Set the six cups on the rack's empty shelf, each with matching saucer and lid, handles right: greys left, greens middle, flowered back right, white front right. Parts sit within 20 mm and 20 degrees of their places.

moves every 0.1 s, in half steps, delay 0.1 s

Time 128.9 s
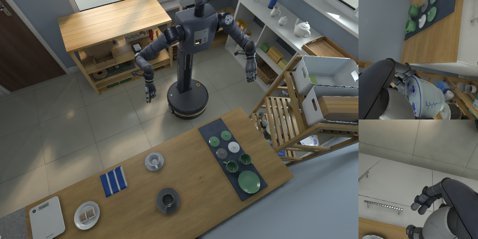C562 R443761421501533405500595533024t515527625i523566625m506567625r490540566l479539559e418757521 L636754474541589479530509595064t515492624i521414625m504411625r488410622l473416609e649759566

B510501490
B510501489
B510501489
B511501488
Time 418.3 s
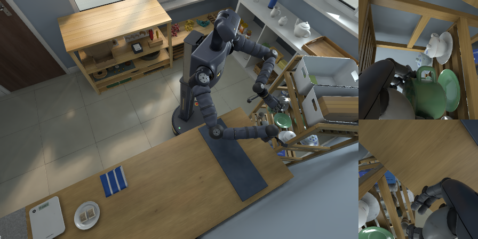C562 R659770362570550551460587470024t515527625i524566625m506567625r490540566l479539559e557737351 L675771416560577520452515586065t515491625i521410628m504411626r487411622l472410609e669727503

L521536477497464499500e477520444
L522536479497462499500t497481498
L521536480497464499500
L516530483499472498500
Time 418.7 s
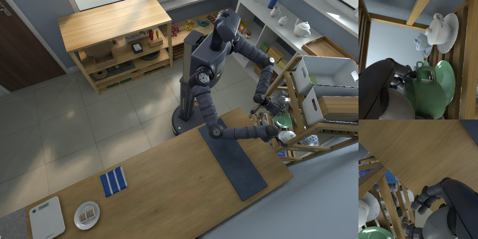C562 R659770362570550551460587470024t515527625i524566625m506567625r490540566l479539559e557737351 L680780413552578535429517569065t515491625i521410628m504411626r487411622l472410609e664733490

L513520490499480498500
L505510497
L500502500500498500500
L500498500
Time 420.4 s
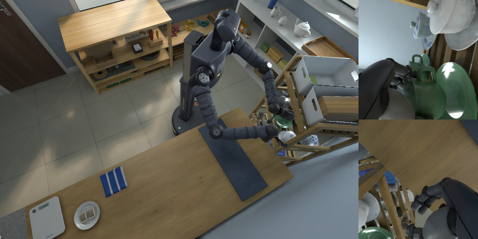C562 R659770362570550551460587470024t515527625i524566625m506567625r490540566l479539559e557737351 L710792408548578541421518559065t515491625i521411628m504411626r487411622l472410609e658737481

hold
hold
hold
L502506499504500502500
L503516498507500507500
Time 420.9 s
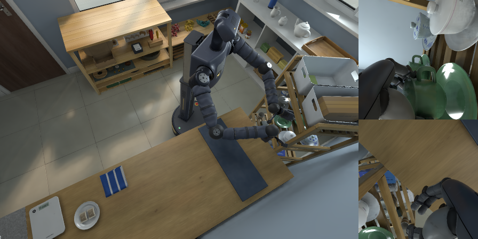C562 R659770362570550551460587470024t515527625i524566625m506567625r490540566l479539559e557737351 L710792408548578541421517559065t515491625i521411628m504411626r487411622l472410609e658737481

L502524496508500509500
L501526494507500507500
L501520497503500505500
L499510498
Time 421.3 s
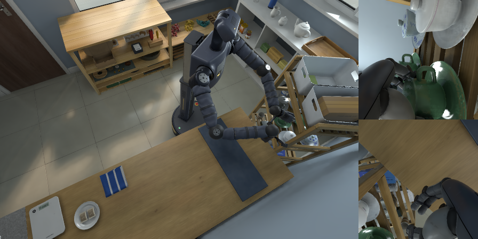C562 R659770362570550551460587470024t515527625i524566625m506567625r490540566l479539559e557737351 L710798408543578545420509559065t515491625i521411628m504411626r487411622l472410609e655738477

L498504501500500500500
hold
hold
L500500500
Lt499486499i500501500m501511499r500502500
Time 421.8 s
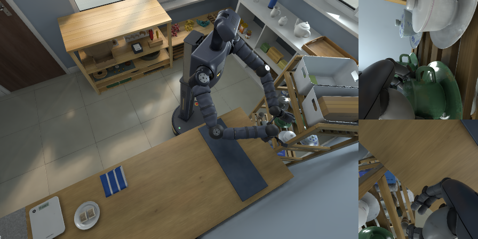C562 R659770362570550551460587470024t515527625i524566625m506567625r490540566l479539559e557737351 L710799408542578545420509559065t514491625i521410628m504411626r487411622l472410609e654739476

Lt500495500i500501500m500504500r500501500
Lt500501500i500499500m500499500r500499500l500499500
Lt500502500i500497500m500498500r500498500
Lt500503500i500496500m500497500r500496500l500497499
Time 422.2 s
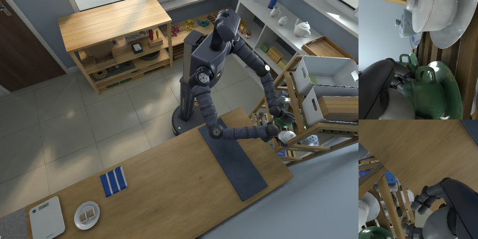C562 R659770362570550551460587470024t515527625i524566625m506567625r490540566l479539559e557737351 L710799408542578545420509559067t515492625i521410628m504410626r487411622l472410609e654739476

Lt500504500i500496500m500496500r500496500l500496498
Lt500513500i500493499m500492500r500491500l500490496
L500500500i500492498
Li500492498l500495498
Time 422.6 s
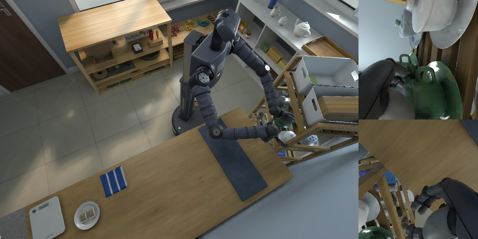C562 R659770362570550551460587470024t515527625i524566625m506567625r490540566l479539559e557737351 L710799408542578545420509560079t515499625i521405627m504404626r487405622l472405607e654739476

Li500496499
Li500501500
Li500503500
hold
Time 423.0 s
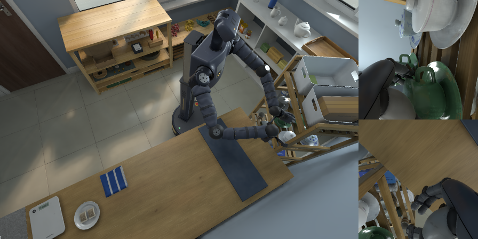C562 R659770362570550551460587470024t515527625i524566625m506567625r490540566l479539559e557737351 L710799408542578545420509560092t515507625i521399626m504400626r487400622l472400604e654739476

hold
hold
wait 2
L495494496
L491488489
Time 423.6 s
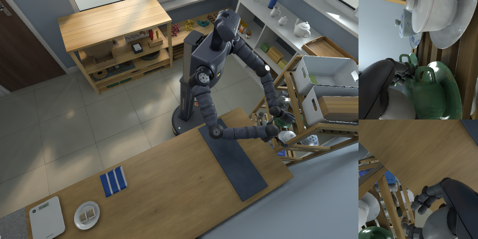C562 R659770362570550551460587470024t515527625i524566625m506567625r490540566l479539559e557737351 L710799408542578545420509559091t515507625i521401625m504400626r487400622l472400604e654739476

L485480479
L478474472
L472466463
L465462458
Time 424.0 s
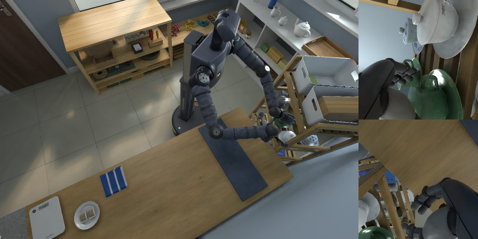C562 R659770362570550551460587470024t515527625i524566625m506567625r490540566l479539559e557737351 L706794402542578545420509560091t515507625i521401625m504400626r487400622l472400604e653737473

L449468468
L431478479
L418476492e502492499
Re502506503 L412470503
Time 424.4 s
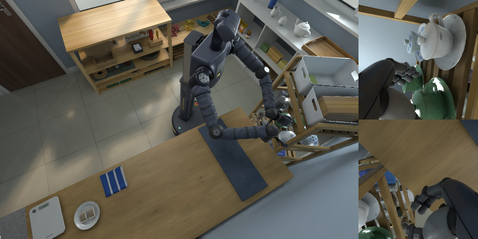C562 R659770362570550551460587470024t515527625i524566625m506567625r490540566l479539559e557737351 L693788396543578545420509560091t515507625i521401625m504400626r487400622l472400604e650735468

L418458504498502504500
L423448498496506509500
L434446492492512517500
L439454489486516523500
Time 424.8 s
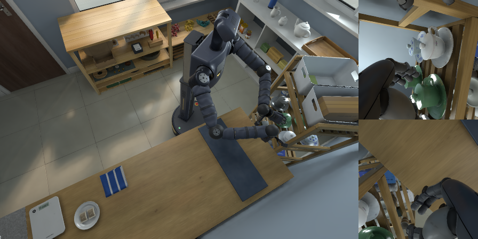C562 R659770362570550551460587470024t515527625i524566625m506567625r490540566l479539559e557738352 L674777395540583539423506564091t515507625i521401625m504400626r487400622l472400604e653732471

L442456486484518524500
L444458485484520524500
L443462488484520527500e515496521
L442468494484520527500e515502524
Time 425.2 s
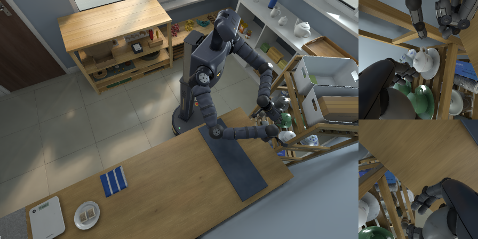C562 R659770362570550551460587470024t515527625i524566625m506567625r490540566l479539559e557738352 L662769392530592525432502573091t515507625i521401625m504400626r487400622l472400604e656732474

L440476506483520525500e515514531
L437490520483520525500e515524540
L435498528484520527500
L436498533484520527500
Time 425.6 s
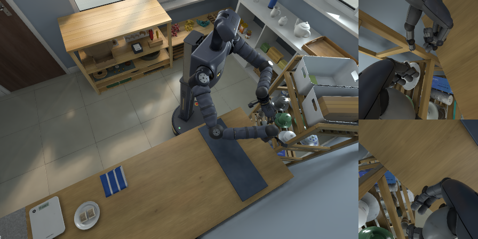C562 R659770362570550551460587470024t515527625i524566625m506567625r490540566l479539559e557738352 L647765393514599509444500583091t515507625i521401625m504400626r487400622l472400604e659734481

L441498537484520527500
L446498543483520525500
L457496555483520525500
L467494565484520527500
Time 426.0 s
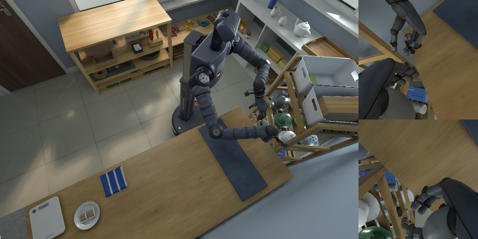C562 R659770362570550551460587470024t515527625i524566625m506567625r490540566l479539559e557738352 L634764402494600495457503590091t515507625i521401625m504400626r487400622l472400604e661743493

L471494567485520526500
L473494566485520526500
L477494554487516520500
L484496538491510515500e498504558
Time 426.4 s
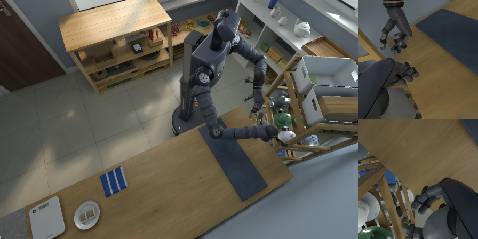C562 R659770362570550551460587470024t515527625i524566625m506567625r490540566l479539559e557738352 L626763417473595484471508595091t515507625i521401625m504400626r487400622l472400604e662750517

L490500518
L498500504499502503500
hold
hold
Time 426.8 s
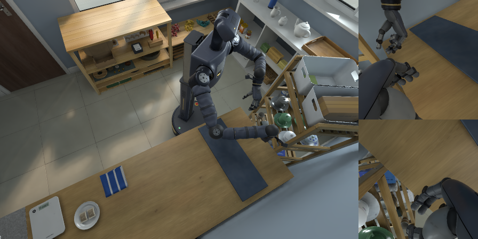C562 R659770362570550551460587470024t515527625i524566625m506567625r490540566l479539559e557738352 L625762419469594483473509596091t515507625i521401625m504400626r487400622l472400604e662750521

hold
hold
hold
hold
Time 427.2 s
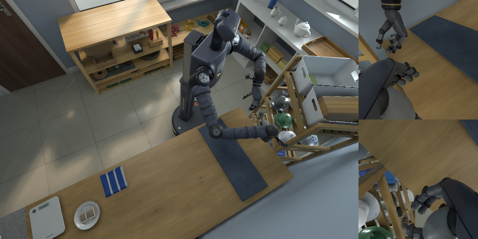C562 R659770362570550551460587470024t515527625i524566625m506567625r490540566l479539559e557738352 L625762419469594483473508596091t515507625i521401625m504400626r487400622l472400604e662750521

hold
hold
hold
hold
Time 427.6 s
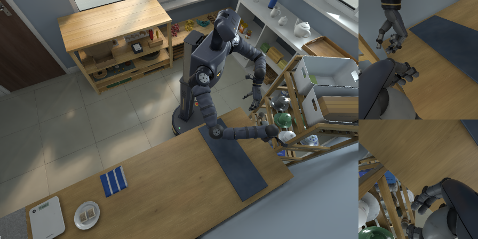C562 R659770362570550551460587470024t515527625i524566625m506567625r490540566l479539559e557738352 L625762419469594483473508596091t515507625i521401625m504400626r487400622l472400604e662750521

done
